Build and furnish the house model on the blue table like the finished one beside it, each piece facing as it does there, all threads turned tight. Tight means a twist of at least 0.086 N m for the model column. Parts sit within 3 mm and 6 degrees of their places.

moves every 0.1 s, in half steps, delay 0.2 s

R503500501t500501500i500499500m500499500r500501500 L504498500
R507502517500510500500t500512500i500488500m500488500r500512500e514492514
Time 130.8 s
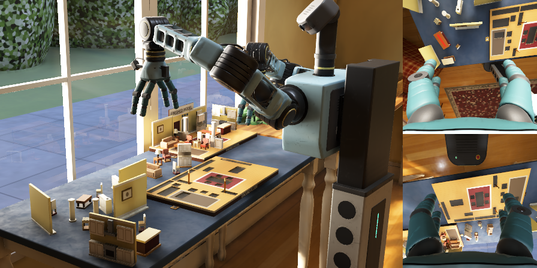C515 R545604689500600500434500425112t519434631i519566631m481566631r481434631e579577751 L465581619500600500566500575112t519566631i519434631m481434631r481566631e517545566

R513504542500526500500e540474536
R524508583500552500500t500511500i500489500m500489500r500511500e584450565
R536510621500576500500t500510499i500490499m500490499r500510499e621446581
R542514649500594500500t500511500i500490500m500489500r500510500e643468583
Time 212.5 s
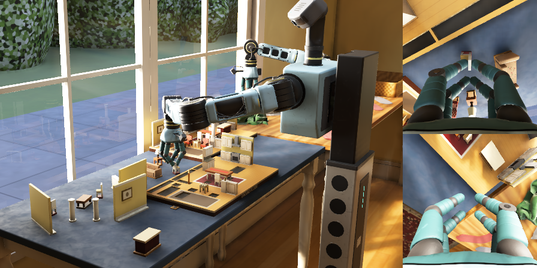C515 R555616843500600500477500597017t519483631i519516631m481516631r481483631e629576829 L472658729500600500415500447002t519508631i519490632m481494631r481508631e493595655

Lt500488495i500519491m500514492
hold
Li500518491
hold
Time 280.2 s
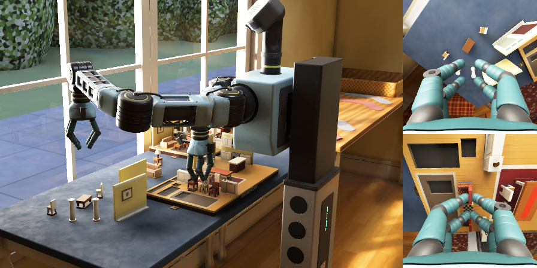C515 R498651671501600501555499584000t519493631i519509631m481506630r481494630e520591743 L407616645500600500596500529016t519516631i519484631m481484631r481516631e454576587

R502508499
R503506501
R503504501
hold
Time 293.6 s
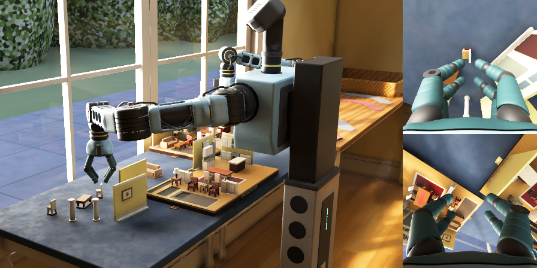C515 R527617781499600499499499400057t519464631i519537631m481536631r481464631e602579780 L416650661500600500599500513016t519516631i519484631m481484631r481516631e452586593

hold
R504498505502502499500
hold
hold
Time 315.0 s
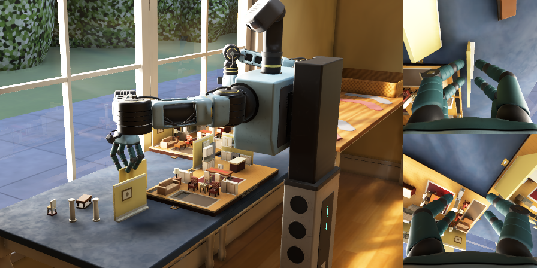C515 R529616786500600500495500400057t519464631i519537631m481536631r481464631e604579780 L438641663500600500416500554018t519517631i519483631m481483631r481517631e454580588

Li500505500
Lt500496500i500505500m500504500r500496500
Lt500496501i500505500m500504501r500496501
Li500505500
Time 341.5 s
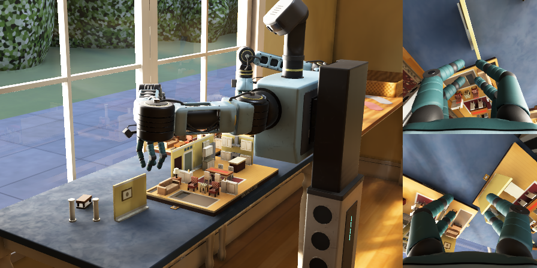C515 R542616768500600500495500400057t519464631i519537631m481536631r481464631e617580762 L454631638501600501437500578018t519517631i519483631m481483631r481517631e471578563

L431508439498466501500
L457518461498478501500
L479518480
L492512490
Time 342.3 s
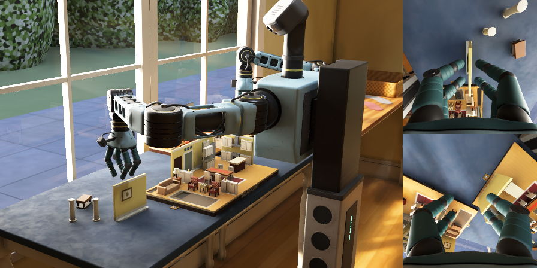C515 R542616768500600500495500400057t519464631i519537631m481536631r481464631e617580762 L439633626500600500420500560018t519517631i519483631m481483631r481517631e474579558

hold
L503500501
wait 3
L503518501
L504534500
L504544500
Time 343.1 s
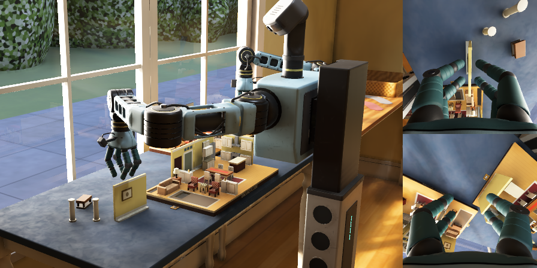C515 R542616768500600500495500400057t519464631i519537631m481536631r481464631e617580762 L439633626500600500420500560018t519517631i519483631m481483631r481517631e474579558

L504540500
L503526501
hold
hold
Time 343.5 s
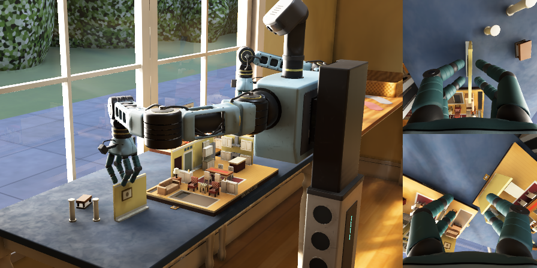C515 R542616768500600500495500400057t519464631i519537631m481536631r481464631e617580762 L440639626500600500420501560018t519517631i519483631m481483631r481517631e474581558

Lt500496500i500505500m500505500r500495500
hold
Lt500496500i500505500m500505500r500495500
Lt500496500i500505500m500505500r500495500
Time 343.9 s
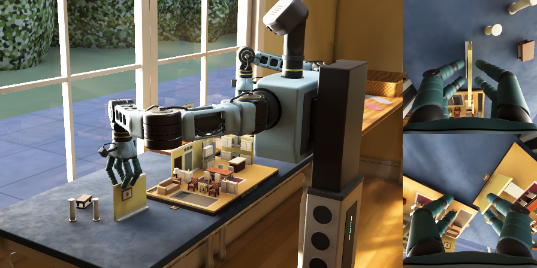C515 R542616768500600500495500400057t519464631i519537631m481536631r481464631e617580762 L440641626500600500420500560015t519516631i519485631m481485631r481515631e474581558

Lt500496500i500505500m500505500r500495500
Lt500496500i500505500m500505500r500495500
L501500497t500496501i500503500m500501500r500500499
Lt500495498i500509496m500510496r500490496
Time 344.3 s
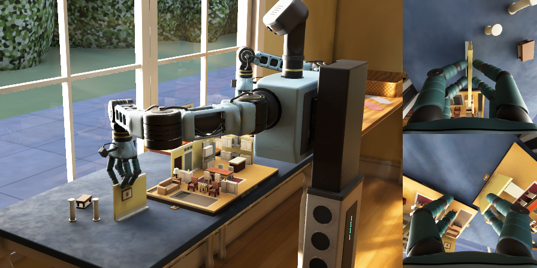C515 R542616768500600500495500400057t519464631i519537631m481536631r481464631e617580762 L440640626500600500420500560005t519511631i519490631m481490632r481510632e474581558

Lt500489494i500519490m500519490r500481490
Lt500485490i500526484m500526484r500474485
Li500525485m500525485
Lt500486493i500524486
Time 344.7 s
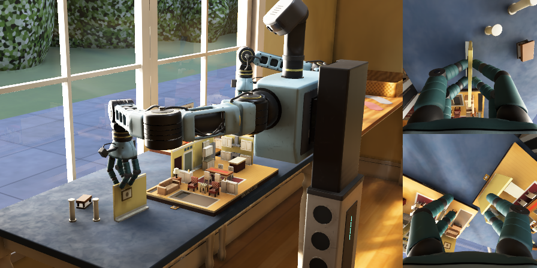C515 R542616768500600500495500400057t519464631i519537631m481536631r481464631e617580762 L440641626500600500420500560001t519509630i519492631m481492631r481509631e474581558

Lm500524486r500476486
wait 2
L502490499
L503476503
L509450516501498502500
L516428535e486478523
L529412566500496500500e473470545
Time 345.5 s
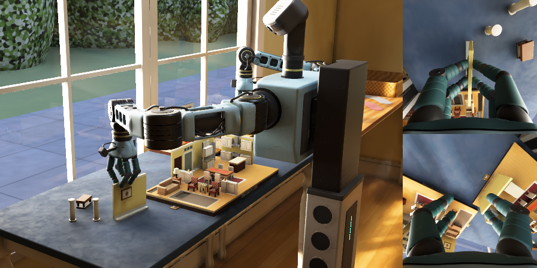C515 R542616768500600500495500400057t519464631i519537631m481536631r481464631e617580762 L440639627500600500420500560001t519509630i519492631m481492631r481509631e474580558

L539406592500496500500
L549408612500494500500
L553414621500494500500
L556420624500494500500
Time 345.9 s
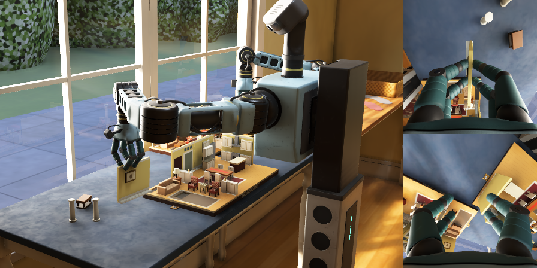C515 R542616768500600500495500400057t519464631i519537631m481536631r481464631e617580762 L444625638500600500419500559001t519509630i519492631m481492631r481509631e469575568

L555426622502494499500
L552434613502494499500
L546448600
L536470580502496499500
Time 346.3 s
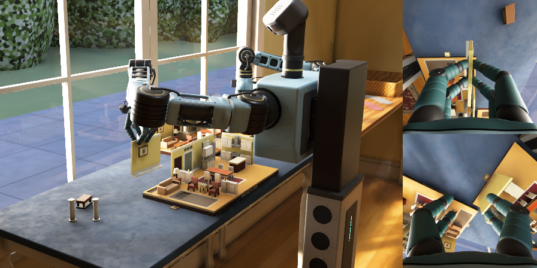C515 R542616768500600500495500400057t519464631i519537631m481536631r481464631e617580762 L453612658500600500417500556001t519509630i519492631m481492631r481509631e463569586

L528494560e500486558
L516534535
L508570514
L501598502
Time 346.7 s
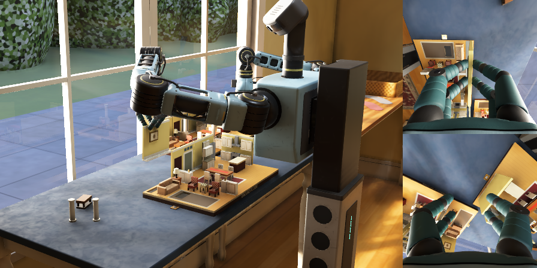C515 R542616768500600500495500400057t519464631i519537631m481536631r481464631e617580762 L459607672500600500416500554001t519509630i519492631m481492631r481509631e463567597

L501610497
L500602496
L503588497
L501562497
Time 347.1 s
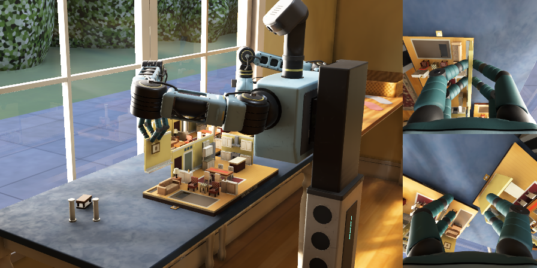C515 R542616768500600500495500400057t519464631i519537631m481536631r481464631e617580762 L459623673500600500416500554001t519509630i519492631m481492631r481509631e462573597

L501540497
L501520497
L501510497
L501504497
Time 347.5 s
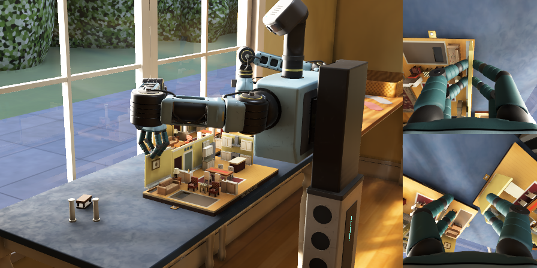C515 R542616768500600500495500400057t519464631i519537631m481536631r481464631e617580762 L459633673500600500416500554001t519509630i519492631m481492631r481509631e462577596

L501502497
hold
hold
hold
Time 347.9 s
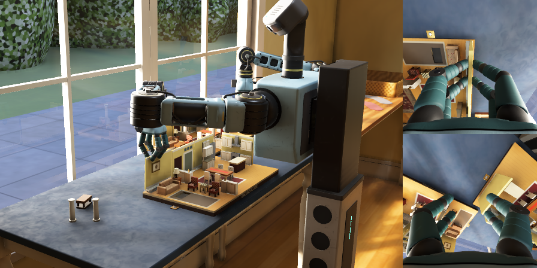C515 R542616768500600500495500400057t519464631i519537631m481536631r481464631e617580762 L459635673500600500416500554001t519509630i519492631m481492631r481509631e462577596

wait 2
L503500503499498498500
L506502509500498496500
L506504509
hold
L500502500
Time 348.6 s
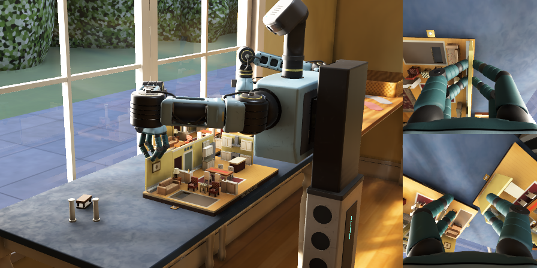C515 R542616768500600500495500400057t519464631i519537631m481536631r481464631e617580762 L460635674502600500415501553001t519509630i519492631m481492631r481509631e462578598

L501504497
L501504497
L501504497
hold
